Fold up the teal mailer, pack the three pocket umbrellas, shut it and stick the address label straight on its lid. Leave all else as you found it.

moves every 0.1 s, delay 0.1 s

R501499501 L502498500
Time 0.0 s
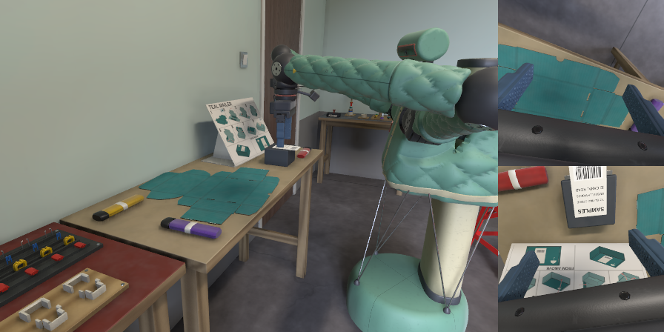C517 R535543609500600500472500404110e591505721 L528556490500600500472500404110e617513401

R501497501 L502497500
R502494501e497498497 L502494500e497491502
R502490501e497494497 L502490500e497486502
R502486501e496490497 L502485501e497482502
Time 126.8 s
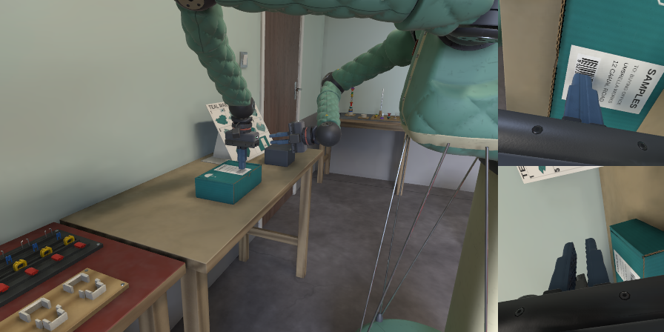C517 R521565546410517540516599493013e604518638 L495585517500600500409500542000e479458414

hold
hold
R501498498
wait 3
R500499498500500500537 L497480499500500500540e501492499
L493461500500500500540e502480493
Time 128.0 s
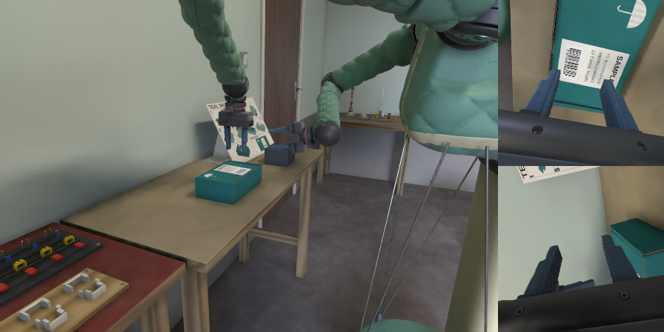C517 R521565545410517540516599493050e603518638 L488566516500600500409500542050e480447408

L486473497
L496490498
hold
hold
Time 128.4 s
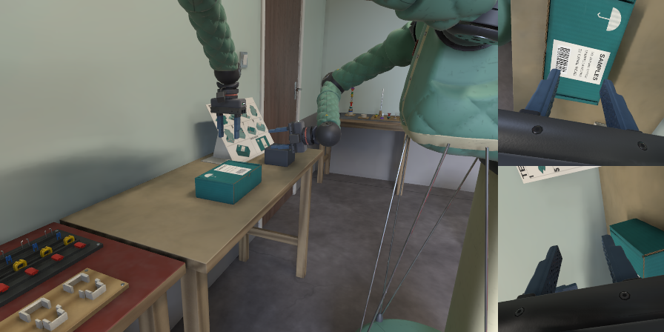C517 R521565546410517540516599493050e604518638 L483558515500600500409500542050e481442404

hold
hold
R501498498 L501499498
R501498498 L501499498
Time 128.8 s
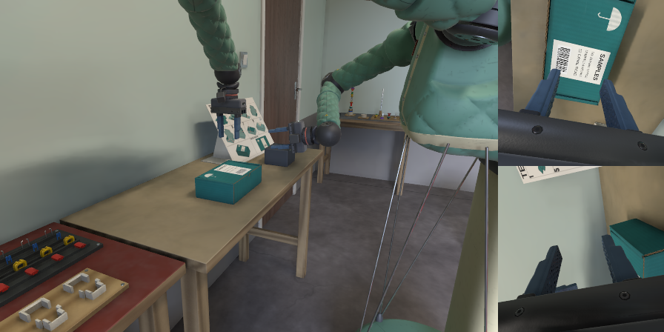C517 R521565546410517540516599493050e603518638 L483558515500600500409500542050e481442404

L501499498
hold
hold
hold
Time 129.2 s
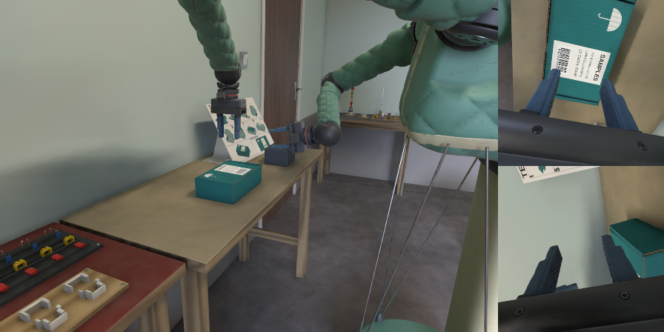C517 R521565545410517540516599493050e603518638 L484558515500600500409500542050e481442404

done
